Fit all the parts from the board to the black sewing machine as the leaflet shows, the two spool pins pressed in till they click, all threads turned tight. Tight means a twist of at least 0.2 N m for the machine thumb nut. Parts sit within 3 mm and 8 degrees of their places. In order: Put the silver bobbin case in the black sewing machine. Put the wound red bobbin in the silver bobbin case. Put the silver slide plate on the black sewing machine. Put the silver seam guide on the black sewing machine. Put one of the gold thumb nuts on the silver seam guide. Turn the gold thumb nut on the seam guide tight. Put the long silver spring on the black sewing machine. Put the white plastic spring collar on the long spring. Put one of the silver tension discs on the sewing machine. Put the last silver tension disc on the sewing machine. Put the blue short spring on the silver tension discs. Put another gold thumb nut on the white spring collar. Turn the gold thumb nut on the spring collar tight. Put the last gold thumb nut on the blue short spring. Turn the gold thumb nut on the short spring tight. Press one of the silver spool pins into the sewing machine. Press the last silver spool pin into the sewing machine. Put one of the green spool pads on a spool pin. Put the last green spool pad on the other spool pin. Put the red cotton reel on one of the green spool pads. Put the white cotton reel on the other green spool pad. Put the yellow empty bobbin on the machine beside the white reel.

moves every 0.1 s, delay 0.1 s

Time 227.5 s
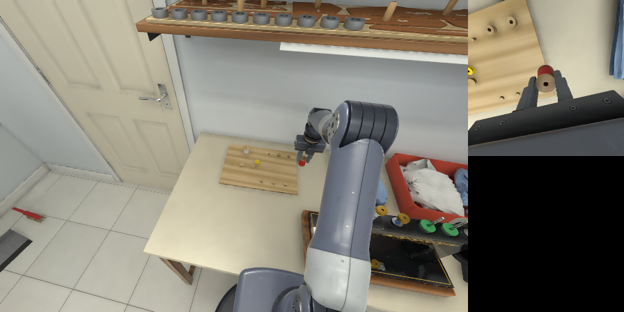C548 R578663390500600501599500484029e561558321

R524473461
R524473460
R524473460
R524473460
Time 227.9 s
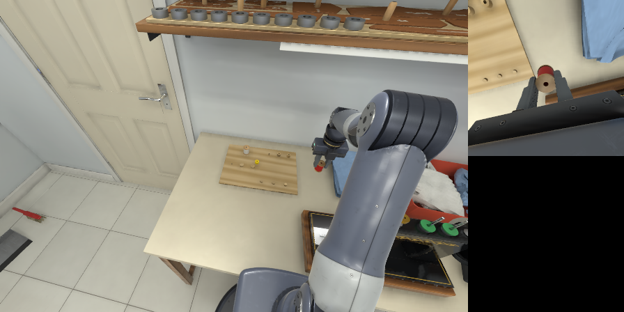C548 R588652374500600501599500484029e564545307

R524473461
R524473461
R525473460
R524473460499500500500
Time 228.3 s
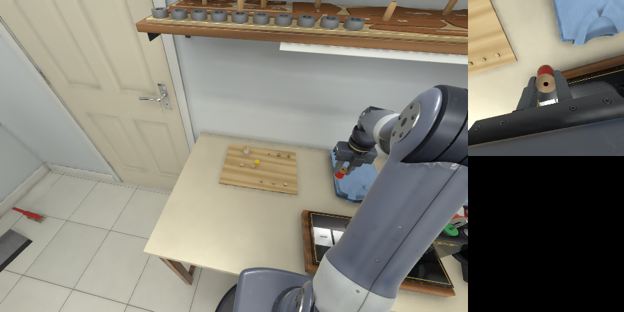C548 R600639355500600501599500484029e565535289

R524472461
R524473461
R524473460
R524474461
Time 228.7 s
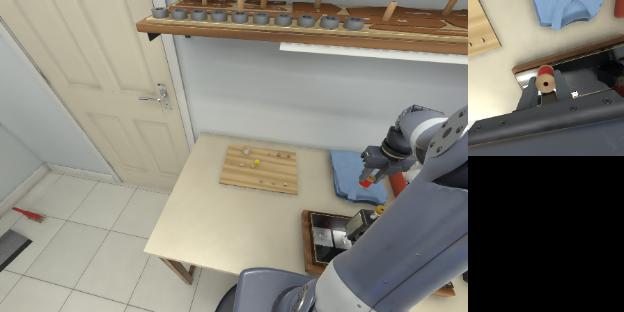C548 R610628340500600500599500484029e564531279

R524473461
R524473461
R524474461
R524475462
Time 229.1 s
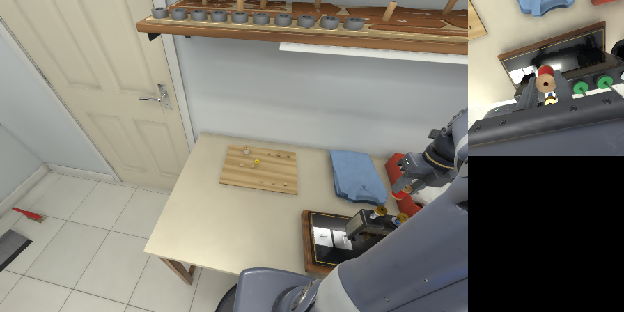C548 R620617323500600501599500484029e562528269

R522477464
R517486472
R513495480
R508499489
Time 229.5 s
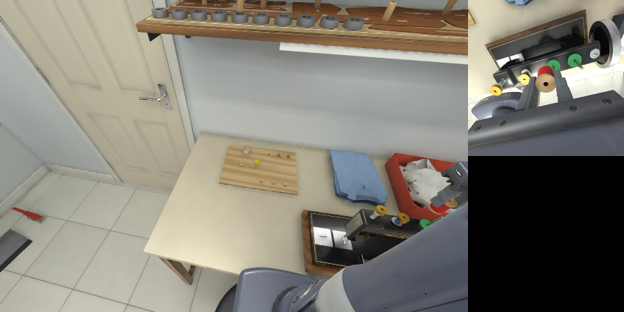C548 R629608308500600501599500484029e561527264

R504500494
hold
hold
hold
